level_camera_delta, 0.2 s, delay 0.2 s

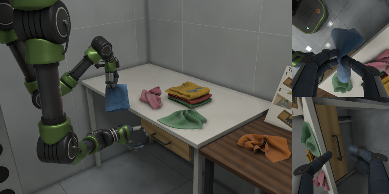R -50 714 1189, 72 55 42, -49 83 -26, 36, tips 0 -27 146, 12 26 146, -12 26 146. L -185 512 1384, 5 100 -2, 28 0 96, 2, tips 0 10 142, 12 -10 144, -12 -9 144. Base. Camera 1479, -2 38 92, 100 5 0

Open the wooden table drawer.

R524532553506495489498t500502500i500499500m500500500 L472503527500500500498t500485492i500514494m500512495 B500500500
